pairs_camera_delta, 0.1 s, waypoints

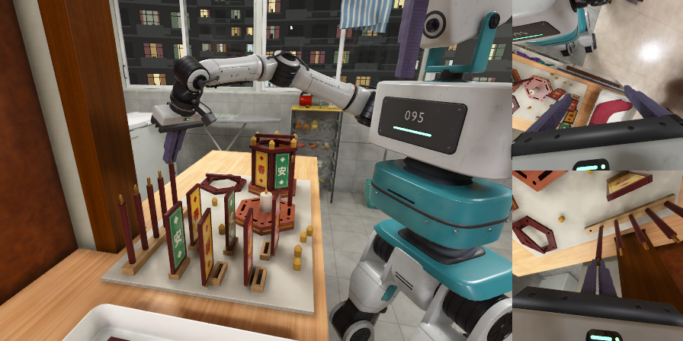R -246 -37 738, -39 70 60, -66 25 -71, 6. L 230 -119 300, -1 94 34, 30 33 -90, 128. Base. Camera 442, 1 -94 -34

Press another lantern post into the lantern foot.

R: position x=+54 y=-26 z=+14 rotation rx=-0.4 ry=+0.3 rz=+0.0 grip=-6 | L: position x=+0 y=+0 z=+0 | base forward=+0 left=+0 turn_left=+0.0
